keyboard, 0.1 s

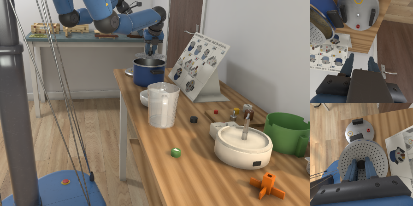R -9 308 1490, -14 87 47, 96 0 28, 25. L -69 247 1711, 61 79 11, -17 -1 99, 45. Base. Camera 488, 2 37 93, 100 -5 0

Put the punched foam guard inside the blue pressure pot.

R> a1 f7 w2 x24
